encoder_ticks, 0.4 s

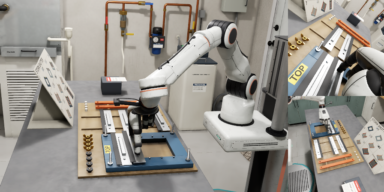R joints -37 38 76 -64 108 100, 598 256 61, 2 0 -100, 1 -100 0, 82, tips 22 -3 177, 21 136 178, 9 64 89, -15 61 79, -31 59 72. Torso joints 475. Base. Camera 796 1361 645, -19 -92 -34, -98 18 5
1623,2485,2916,1317,3278,3182,82,22,-3,177,21,136,178,9,64,89,-15,61,79,-31,59,72,475,0,0,2048

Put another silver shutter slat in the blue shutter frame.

1622,2488,2923,1323,3266,3193,67,22,18,179,22,116,180,9,64,89,-15,61,79,-31,59,72,475,0,0,2048
